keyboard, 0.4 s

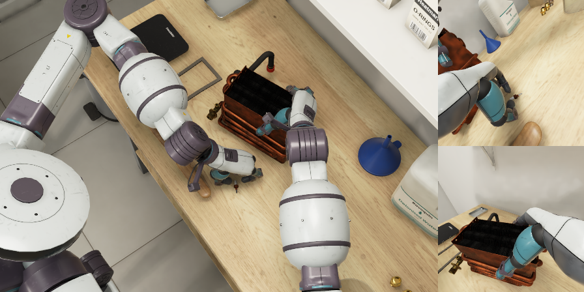R 108 1302 723, -44 83 35, 59 -3 81, 117, tips 24 -10 153, 32 130 154, 6 125 155. L 0 1456 599, -1 100 0, -99 -1 -14, 11, tips 24 -36 133, 26 -80 136, 8 -54 93. Camera 1464, -3 90 44, 100 3 0

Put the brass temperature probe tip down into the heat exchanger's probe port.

R> x13 index 0 2 -1 L> f9 x1
